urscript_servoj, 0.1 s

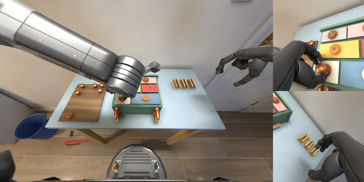R joints 150 88 -109 123 99 -81 19, 380 -345 229, 0 0 -100, 94 33 0, 55, tips 15 12 125, 24 81 125, 6 82 125, -10 40 66, -22 39 59. L joints 136 16 -110 129 90 -90 139, 368 64 136, 0 0 -100, -84 -54 0, 29, tips 15 -25 124, 23 -69 125, 6 -69 125, -10 -40 66, -21 -39 60. Torso joints 211. Base. Head 0 46. Camera 132 -2 469, 60 0 -80, 0 -100 0
servoj([2.6097, 1.5339, -1.9081, 2.1520, 1.7220, -1.4210, 0.3257]) # right
rq_move(110) # right
set_thumb([0.015, 0.012, 0.125]) # right
set_index([0.024, 0.081, 0.125]) # right
set_middle([0.006, 0.082, 0.125]) # right
set_ring([-0.010, 0.040, 0.066]) # right
set_little([-0.022, 0.039, 0.059]) # right
servoj([2.3685, 0.2827, -1.9119, 2.2530, 1.5762, -1.5671, 2.4221]) # left
rq_move(177) # left
set_thumb([0.015, -0.025, 0.124]) # left
set_index([0.023, -0.069, 0.125]) # left
set_middle([0.006, -0.069, 0.125]) # left
set_ring([-0.010, -0.040, 0.066]) # left
set_little([-0.021, -0.039, 0.060]) # left
set_torso([0.211])
set_base([0.000, 0.000, 0.0000])
set_head([0.0010, 0.8004])

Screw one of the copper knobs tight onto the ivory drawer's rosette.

servoj([2.6095, 1.5325, -1.9081, 2.1528, 1.7222, -1.4200, 0.3276]) # right
set_thumb([0.015, 0.011, 0.125]) # right
set_little([-0.021, 0.039, 0.059]) # right
servoj([2.3479, 0.1612, -1.9349, 2.0585, 1.8403, -1.7001, 2.7690]) # left
rq_move(178) # left
set_little([-0.022, -0.039, 0.060]) # left
